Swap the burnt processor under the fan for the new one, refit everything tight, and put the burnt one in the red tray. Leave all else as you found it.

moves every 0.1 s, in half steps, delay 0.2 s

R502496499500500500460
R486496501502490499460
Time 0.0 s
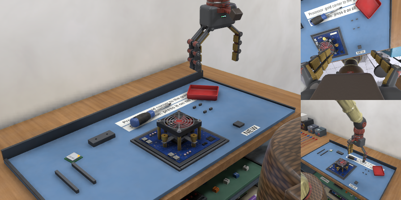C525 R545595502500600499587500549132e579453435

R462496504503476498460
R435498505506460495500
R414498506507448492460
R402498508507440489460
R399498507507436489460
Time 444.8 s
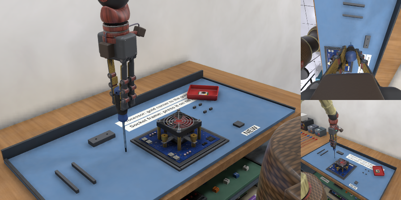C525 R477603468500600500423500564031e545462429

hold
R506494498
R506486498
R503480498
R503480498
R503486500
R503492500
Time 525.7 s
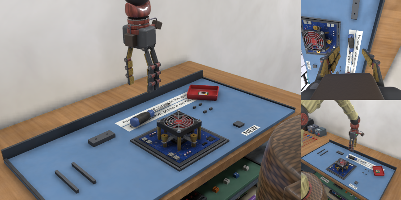C525 R489610511500600500422500563080e546473452

done
